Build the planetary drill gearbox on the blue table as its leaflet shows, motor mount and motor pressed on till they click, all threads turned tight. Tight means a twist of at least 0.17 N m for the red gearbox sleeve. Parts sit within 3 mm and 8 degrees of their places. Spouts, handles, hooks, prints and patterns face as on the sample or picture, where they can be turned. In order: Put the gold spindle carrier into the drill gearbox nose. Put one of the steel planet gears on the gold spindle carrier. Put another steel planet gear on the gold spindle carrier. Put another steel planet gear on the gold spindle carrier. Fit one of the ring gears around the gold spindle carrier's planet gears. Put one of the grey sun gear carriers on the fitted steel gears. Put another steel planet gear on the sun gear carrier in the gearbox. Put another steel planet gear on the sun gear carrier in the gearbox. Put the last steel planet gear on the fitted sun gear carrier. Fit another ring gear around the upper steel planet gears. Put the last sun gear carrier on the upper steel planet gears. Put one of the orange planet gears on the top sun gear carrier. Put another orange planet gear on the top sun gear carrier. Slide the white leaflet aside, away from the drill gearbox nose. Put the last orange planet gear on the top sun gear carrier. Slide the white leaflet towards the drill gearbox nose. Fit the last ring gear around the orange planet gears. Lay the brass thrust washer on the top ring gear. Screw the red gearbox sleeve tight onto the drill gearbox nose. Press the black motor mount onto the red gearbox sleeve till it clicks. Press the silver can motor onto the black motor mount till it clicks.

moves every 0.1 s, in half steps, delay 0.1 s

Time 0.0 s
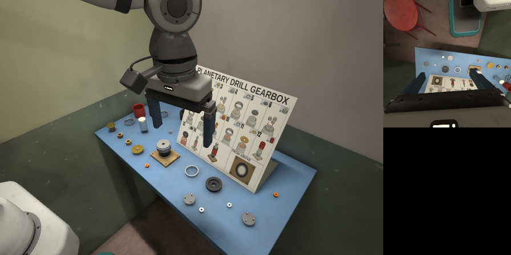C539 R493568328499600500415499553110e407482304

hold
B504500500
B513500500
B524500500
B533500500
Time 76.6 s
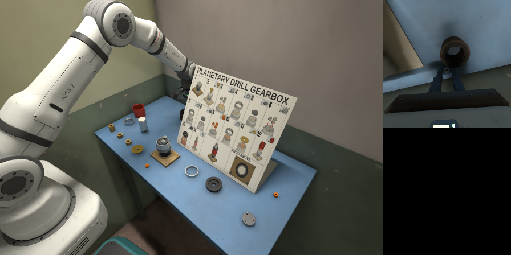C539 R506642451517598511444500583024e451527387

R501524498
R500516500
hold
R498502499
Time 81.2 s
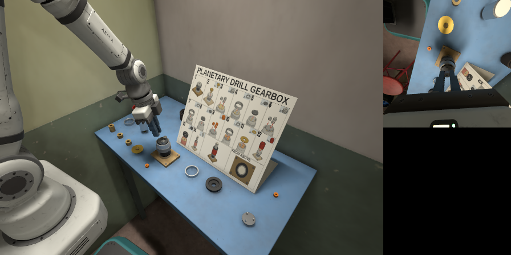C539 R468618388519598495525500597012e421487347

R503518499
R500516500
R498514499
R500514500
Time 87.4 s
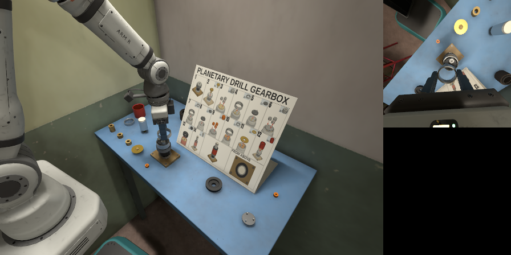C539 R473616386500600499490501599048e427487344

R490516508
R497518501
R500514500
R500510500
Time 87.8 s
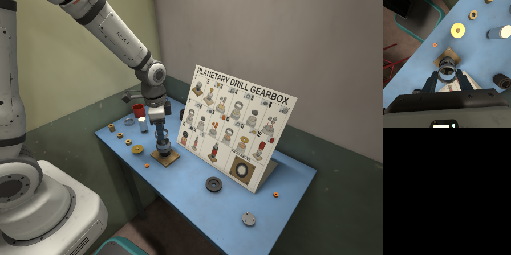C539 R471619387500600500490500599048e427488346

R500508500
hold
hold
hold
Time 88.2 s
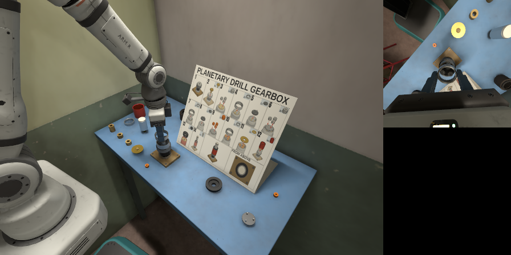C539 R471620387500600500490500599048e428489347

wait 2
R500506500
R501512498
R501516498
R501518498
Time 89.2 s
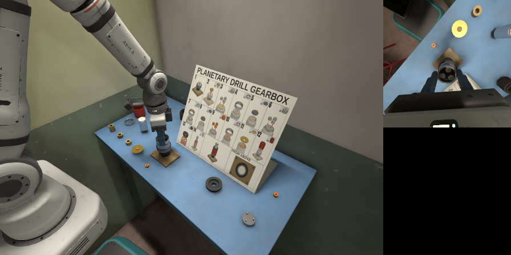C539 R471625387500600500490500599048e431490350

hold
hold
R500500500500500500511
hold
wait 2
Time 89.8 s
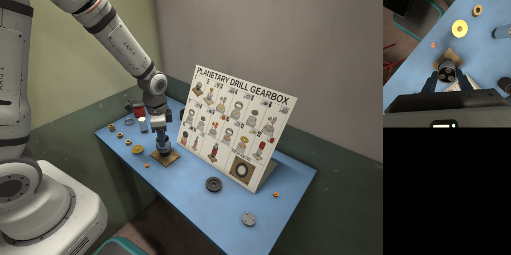C539 R471626387500600500490500599051e432491350

R500498500
R500488500
R501478498
R509472489
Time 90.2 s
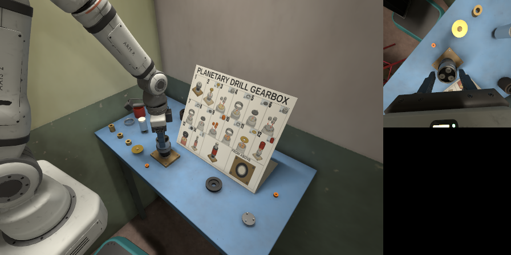C539 R471625387500600500490500599059e431491350

R520476479
R539490463
R553506446500500500489
R567516435
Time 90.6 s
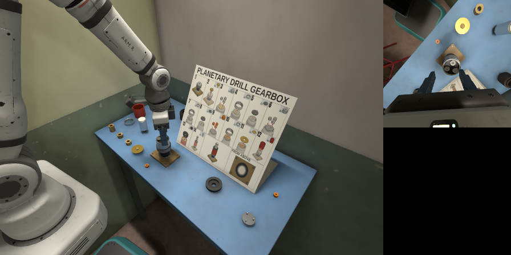C539 R475620383500600500490500599059e431489345

R570518430
R571518428
R572518427
R574518428
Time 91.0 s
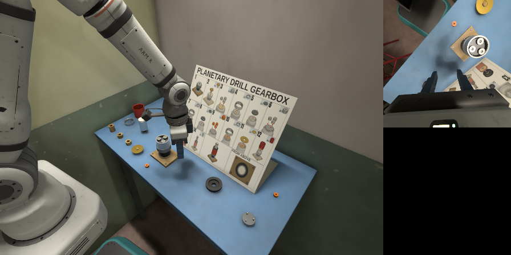C539 R489624368499600500490500599048e440491341

R574518428
R574518428
R574516428
R572518427
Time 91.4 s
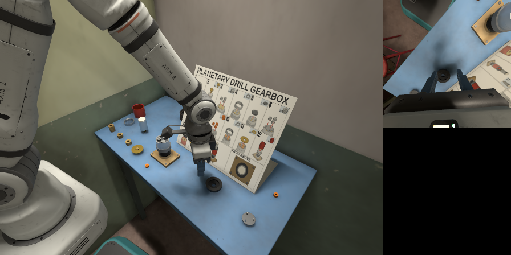C539 R505628353499600500490499599048e451496335

R571518428
R573518429
R573516429
R570516430
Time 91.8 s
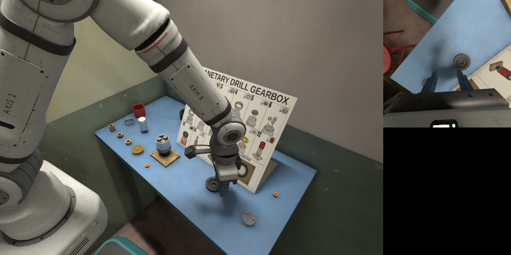C539 R520632337499600501489499599048e461502328

R565516434
R553520446
R540524461
R522522478
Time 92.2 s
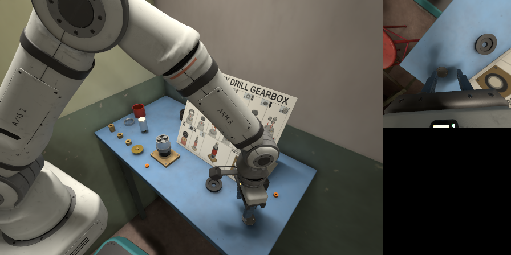C539 R533636323500600501489499599048e470509321

R507518492
R501510498
hold
hold
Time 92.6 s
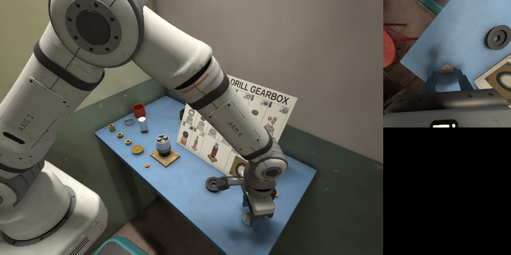C539 R536639320500600500489500599048e473512320

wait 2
R500506500
R500512500
R499520502
R499524502
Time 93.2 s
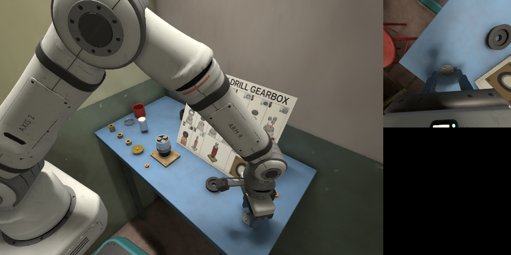C539 R536641320500600500490500599048e474513320

R500522500
R500514500
hold
hold
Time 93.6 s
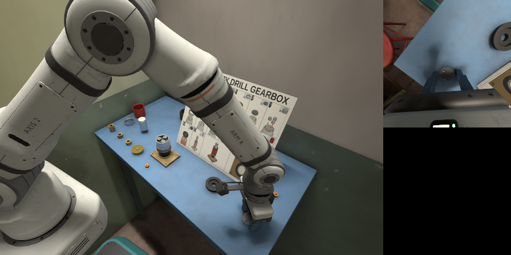C539 R536645321500600500490500599048e476515320

hold
R500500500500500500486
hold
hold
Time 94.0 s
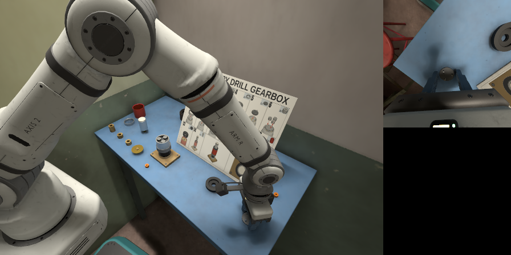C539 R536645321500600500490500599040e476515320

hold
R500492500
R500480500500500500496
R492466505500504500500
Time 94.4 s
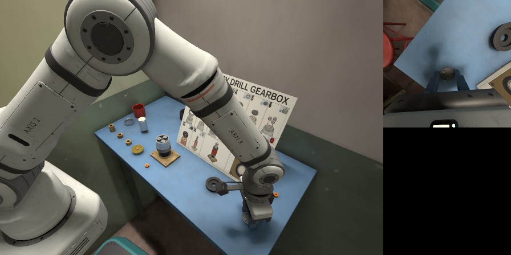C539 R536644321500600500490500599037e476515320

R480458518500510500500
R463460538500516500500
R442468558500522500500
R427472571500526500500
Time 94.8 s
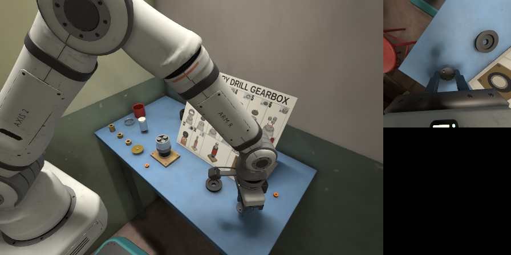C539 R531636326500600500498500600037e470509322

R421472577500526500500
R421472577502526501500
R423472578502526501500
R423472578502526501500
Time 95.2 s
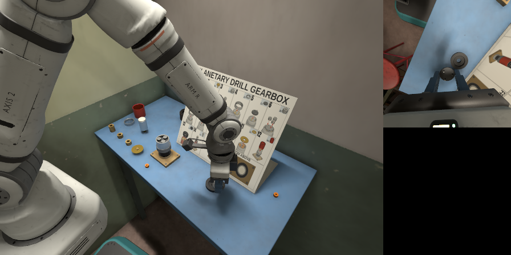C539 R515631343500600500518500598037e459500330

R421472577502526501500
R421474577502526501500
R423474578502526501500
R422472579500526500500
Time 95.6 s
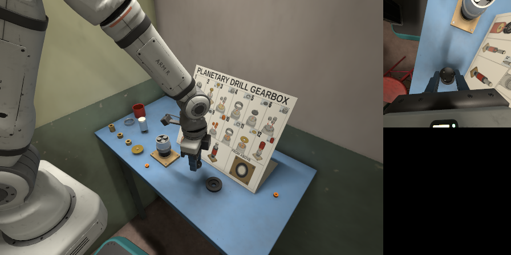C539 R500626357500600500534500594037e446493337

R422472579499526502500
R424472576501526503500
R425474574502526501500
R434476568502526501500
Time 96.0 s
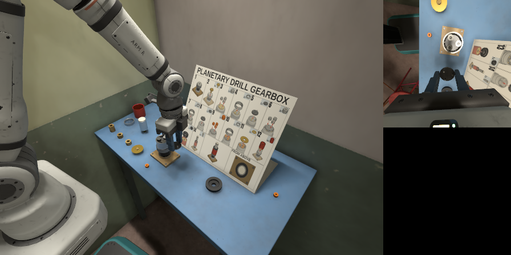C539 R482619376500600499554500584037e434489342

R443480557502526501500
R462490540502524501500
R477502523502520501500
R490510513502512501500
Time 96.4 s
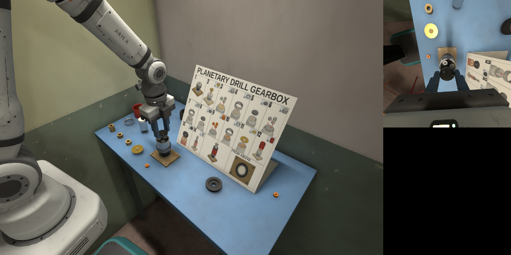C539 R471616386500600500568500573037e427487344

R497512505
R499512502
R500510500
R500508500
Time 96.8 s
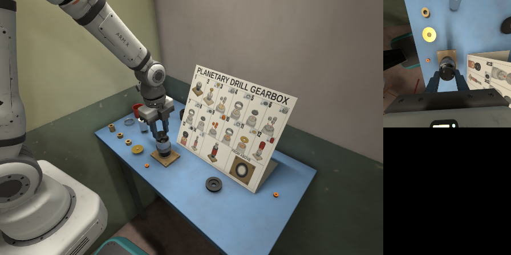C539 R470618387500600500571500571037e427488346

hold
hold
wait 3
R503504499500504500500
R504508498500508500500
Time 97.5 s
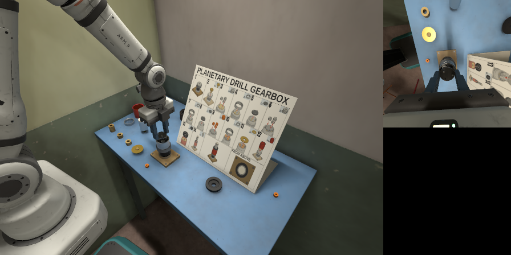C539 R470620387500600500570500571037e428488346

R501512498500508500500
R498514499
R500512500
R500508500
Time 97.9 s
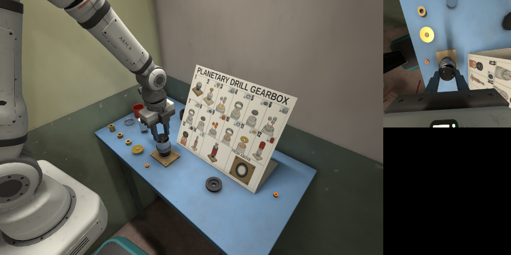C539 R471622387500600500574500568037e430489348

R500504500
hold
hold
hold
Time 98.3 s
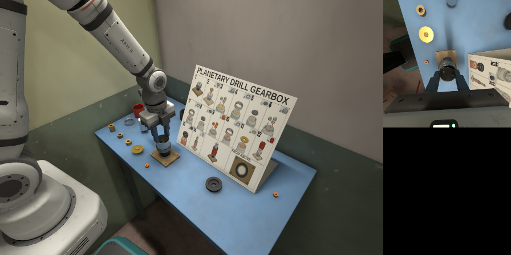C539 R471623387500600500574500568037e430490349

R500500500500500500510
R500500500500500500508
hold
hold
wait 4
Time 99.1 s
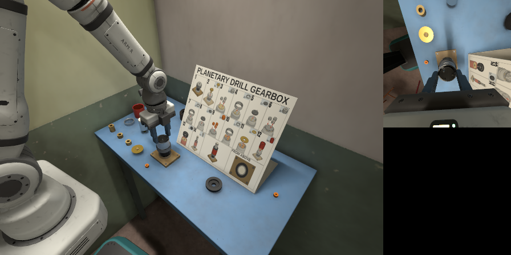C539 R471623387500600500574500568045e430490349

R500492500
R500480500
R505466496500498500500
R516456489500494500500
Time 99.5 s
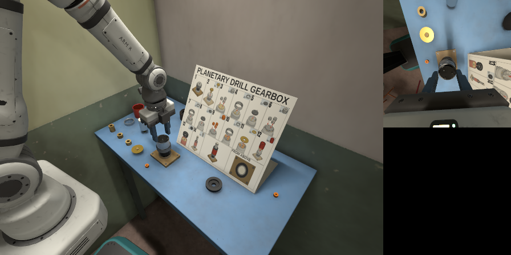C539 R471621387500600500573500568045e429489347

R537464478500490500500
R559484463501488503500
R577500453501486503479
R588508446500484500500
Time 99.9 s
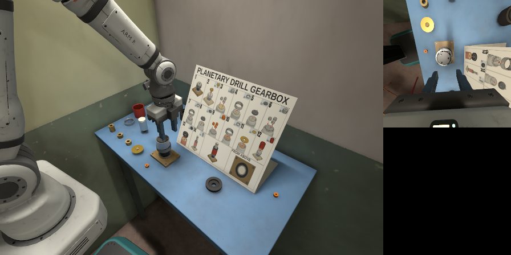C539 R480615381499600501568500573045e429488343

R589510444500484500500
R591510442502486501500
R592510443502486501500
R592510443500484500500
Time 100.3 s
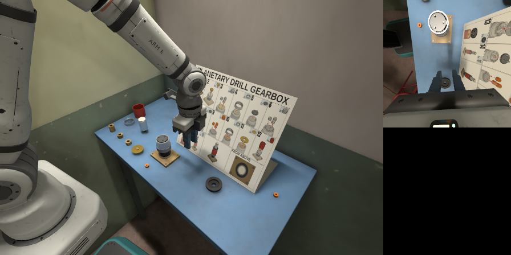C539 R499617369497600502560500580024e440491340

R592510443499484502500
R592510443499486502500
R591510442500486500500
R591510442500484500500
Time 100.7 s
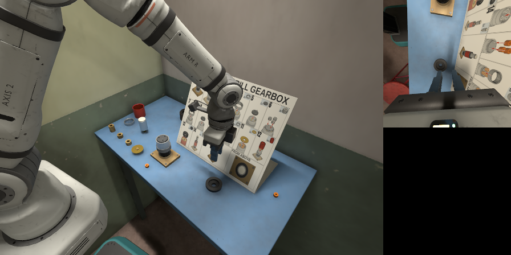C539 R519619357496600502550500586024e453497336

R592510443500484500500
R592510443500486500500
R591510442500486500500
R591510442501486503500
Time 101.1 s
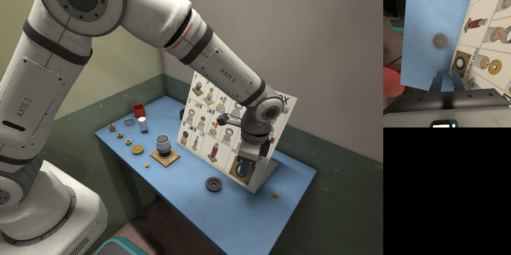C539 R538621345495600502540500592024e465506331

R592512448501484503500
R591516454500484500500
R580520468500486500500
R563524489500486500500
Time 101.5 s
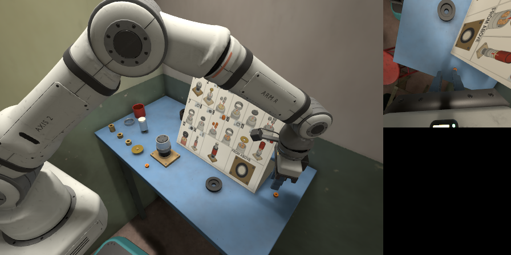C539 R557624334493600502529500596024e478518326

R539530512499486502500
R514536534499484502500
R501544538500484500500
R495554527502486501500
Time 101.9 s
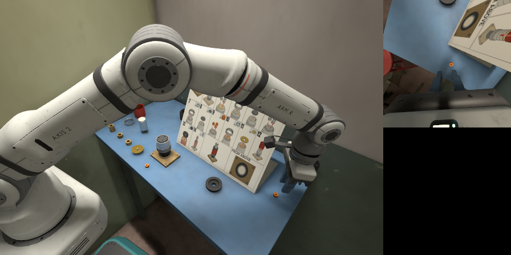C539 R564631337491600501518500598024e486530328

R496552511502488501500
R498538503500490500500
R499520502500492500500
hold
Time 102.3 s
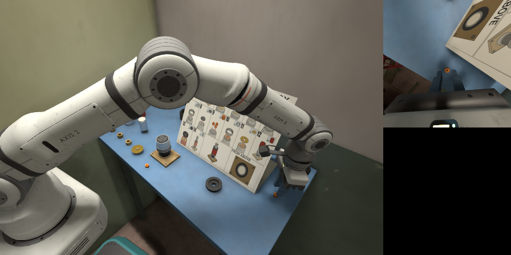C539 R563641340490600501510500599024e488535330

hold
hold
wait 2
R500506500
R498516499
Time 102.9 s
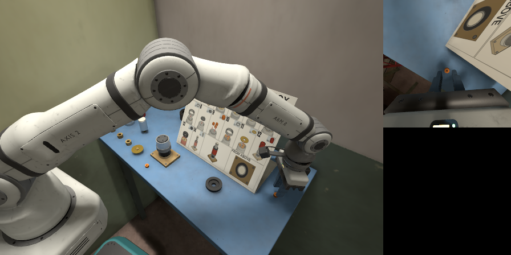C539 R563641340490600501509500600024e489536330

R498526499
R498528499
R498522499
R500514500
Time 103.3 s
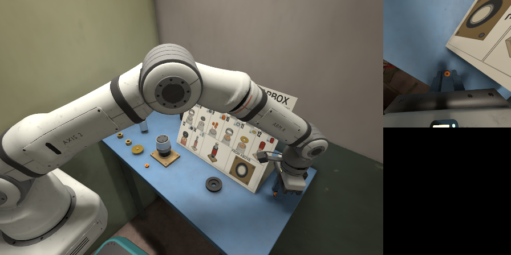C539 R563646340490599501509500600024e490538330

R500508500
hold
R500502500500500500486
hold
hold
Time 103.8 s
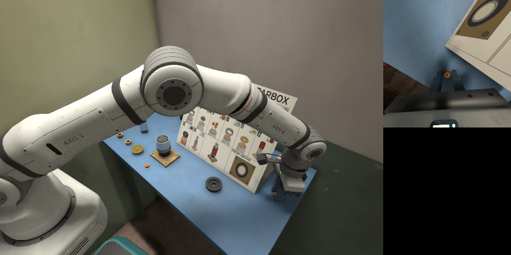C539 R563647340490600501509500600024e490539330

hold
hold
hold
R498490499500500500496
R499476497
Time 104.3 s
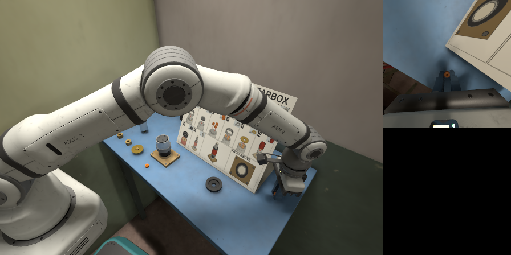C539 R563647340490600501509500600013e490539330

R509462485
R520460467
R530472446
R534484432
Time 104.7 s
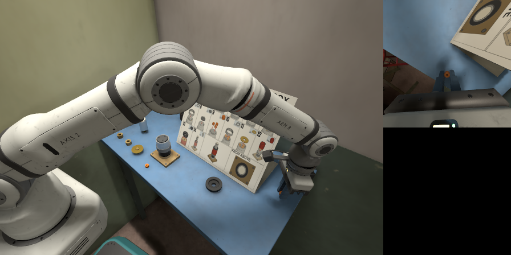C539 R566640335490600501509500600013e489537328

R524486437
R505480452500496500500
R476476478498482499500
R450474505497468501500
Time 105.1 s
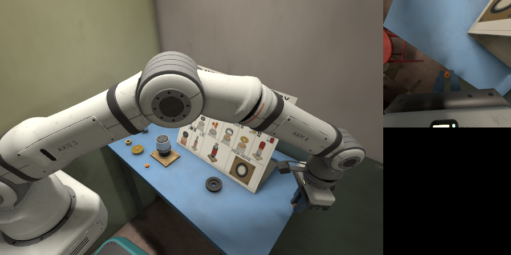C539 R569637323490600501507499600013e491539322

R433472530499462502500
R425474544500460500500
R423476547500460500500
R422476549500460500500
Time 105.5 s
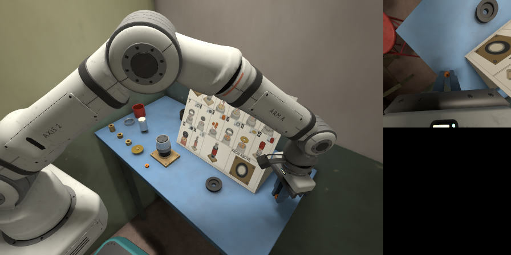C539 R557632328491600498482500598013e483525325

R424478550501462503500
R424478550501462503500
R424478550500460500500
R425476548500460500500
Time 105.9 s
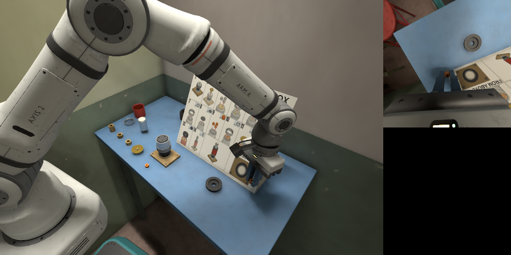C539 R538627340491600495452500588013e472512331

R425476548500460500500
R426478549499462502500
R424478550501462503500
R424478550502460501500
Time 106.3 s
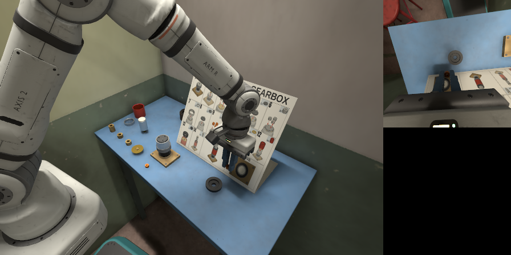C539 R523622351493599492429501570013e461503336

R425478548500460500500
R425478548500462500500
R425478551499462502500
R425478551501460503500
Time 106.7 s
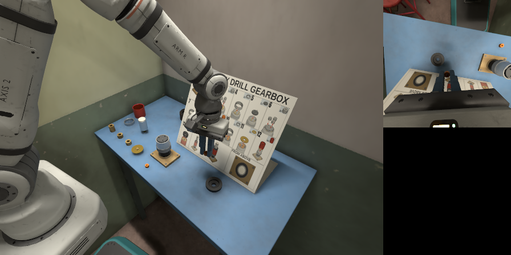C539 R507617362496600491411501546013e448495339

R425478551502460501500
R425478548500462500500
R425478548500462500500
R426478549499460502500
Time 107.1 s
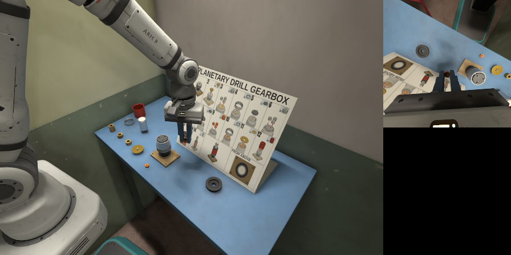C539 R491612372499599490402501519013e436490342

R426478549501460503500
R430482547502462501500
R442498538502462501500
R457514528500462500500
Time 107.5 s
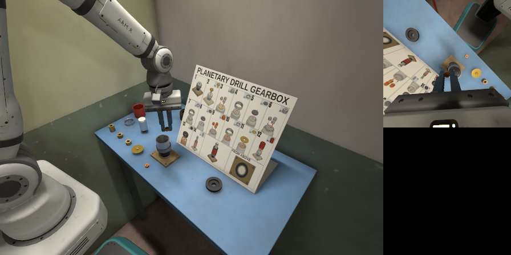C539 R476609383501600490401500490013e426486342

R476524516500472500500
R490524508500484500500
R499520502
R500514500500498500500
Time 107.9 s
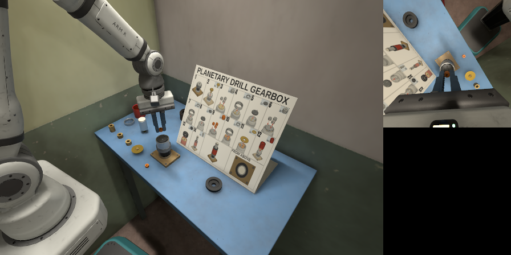C539 R471613386503599490404500472013e425487345

R500510500
R500508500
hold
hold
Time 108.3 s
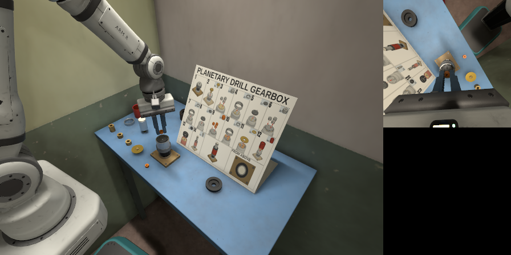C539 R471615386503599490404500472013e426488346

hold
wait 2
R502508492
R503514488
R502518489
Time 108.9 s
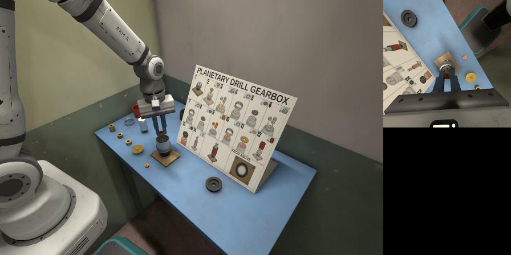C539 R471617385503599490404500472013e426488347

R500516496
R500514500
R500514500
R500512500
